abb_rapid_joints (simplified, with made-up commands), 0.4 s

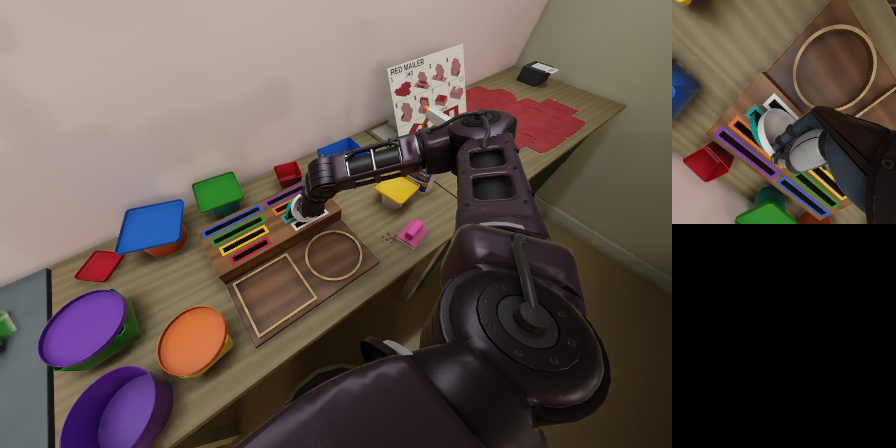R joints 83 61 -106 112 51 -55 -115, 531 -243 141, 91 4 -41, -41 0 -91, 0, tips 13 32 104, 21 42 105, 6 43 106, -8 36 47, -19 35 43. Torso joints 695. Base. Head -36 53. Camera 111 -46 627, 48 -35 -80, -59 -81 0
MoveAbsJ [82.9,60.6,-106.0,111.9,51.2,-54.7,-115.3], v10, fine, tool0;
g_MoveTo 0.0;
Set_thumb [13.1,32.0,104.4];
Set_index [20.7,42.3,105.4];
Set_middle [5.6,42.9,105.7];
Set_ring [-8.2,36.3,46.9];
Set_little [-18.5,35.2,42.5];
Set_torso [694.7];
Set_base [0.0,0.0,0.0];
Set_head [-35.9,53.2];

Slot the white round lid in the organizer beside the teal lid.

MoveAbsJ [79.4,62.5,-105.7,115.6,40.2,-53.3,-108.6], v40, fine, tool0;
g_MoveTo 0.2;
Set_thumb [15.9,48.3,98.3];
Set_index [17.7,33.7,101.7];
Set_middle [4.7,35.0,101.4];
Set_ring [-8.3,35.6,46.8];
Set_little [-18.2,35.3,42.4];
Set_base [-0.1,0.0,0.0];
